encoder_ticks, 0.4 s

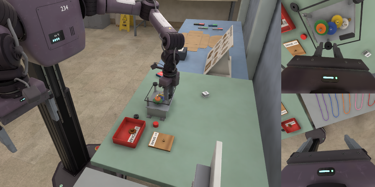R joints -16 127 19 114 -72 31 131, 417 -358 360, 0 0 -100, 0 -100 0, 110. L joints 75 46 -93 86 -76 -10 121, 501 247 109, 0 0 -100, 14 99 0, 34. Torso joints 864. Base. Camera 845 -512 711, -46 68 -58, 85 53 -5
1862,3497,2259,3350,1229,2404,3540,110,2905,2569,988,3029,1189,1939,3429,34,864,0,0,2048

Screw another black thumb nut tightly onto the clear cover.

1861,3497,2259,3350,1230,2404,3540,110,2879,2569,1027,3021,1171,1923,3822,0,865,0,0,2048
